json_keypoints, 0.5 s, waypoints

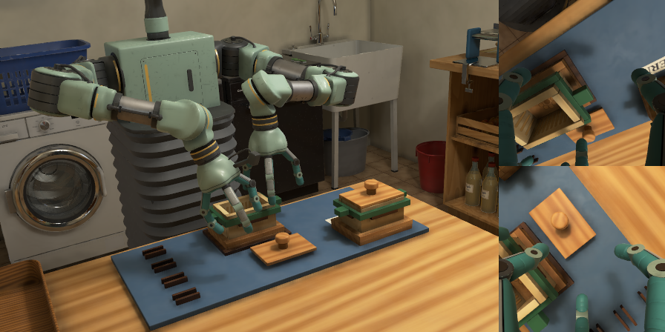R 583 -45 114, 23 29 -93, 38 -91 -19, 92, tips 0 -54 147, 46 27 147, -47 27 147. L 465 98 111, 7 1 -100, 0 100 1, 138, tips 0 76 147, 67 -38 147, -67 -39 147. Base. Camera 1539 -467 622, -85 40 -35, 45 89 -8
{"right": {"points": [555.0, -80.7, 225.6, 561.7, 5.3, 125.1, 603.7, -96.2, 103.4], "thumb": [0.0, -54.1, 146.9], "index": [46.2, 27.4, 147.0], "middle": [-46.6, 27.3, 146.9]}, "left": {"points": [456.0, 96.7, 230.7, 465.2, 177.1, 112.0, 464.6, 19.4, 110.0], "thumb": [0.0, 75.5, 147.2], "index": [66.7, -38.4, 146.8], "middle": [-67.5, -39.3, 147.0]}, "base": [0.0, 0.0, 0.000]}

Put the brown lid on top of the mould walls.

{"right": {"points": [563.8, -6.0, 202.2, 570.9, 80.2, 101.7, 613.1, -21.9, 80.2], "thumb": [0.0, -53.8, 146.8], "index": [46.5, 27.5, 147.0], "middle": [-47.0, 27.4, 146.9]}, "left": {"points": [400.3, 238.1, 263.1, 442.7, 320.6, 153.4, 442.9, 162.6, 148.5], "thumb": [0.0, 76.4, 147.2], "index": [66.9, -38.6, 146.9], "middle": [-67.2, -39.6, 147.0]}, "base": [0.2, 0.0, 0.000]}
